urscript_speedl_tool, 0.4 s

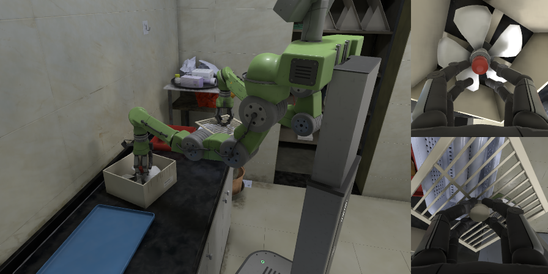R 102 592 1414, 0 100 0, 99 0 -10, 6, tips 20 -10 145, 18 12 145, -18 8 145, -18 -10 145. L -274 687 1094, 1 100 0, 10 0 99, 36, tips 18 26 147, 18 -26 147, -18 -19 145, -18 20 145. Base. Camera 788, 0 43 90, 100 0 0

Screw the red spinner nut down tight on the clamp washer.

speedl(in_tool([0.000, 0.000, 0.000, 0.00, 0.00, 0.00]), a=5) # right
rq_move(255) # right
set_thumb([0.000, 0.000, 0.000]) # right
set_index([0.000, 0.000, 0.000]) # right
set_middle([0.000, 0.000, 0.000]) # right
set_ring([0.000, 0.000, 0.000]) # right
speedl(in_tool([0.013, 0.032, 0.000, 0.00, 0.01, -2.06]), a=5) # left
rq_move(181) # left
set_thumb([0.000, 0.000, 0.000]) # left
set_index([0.000, 0.000, 0.000]) # left
set_middle([0.000, -0.005, 0.000]) # left
set_ring([0.000, 0.005, 0.000]) # left
set_base([0.000, 0.000, 0.000])
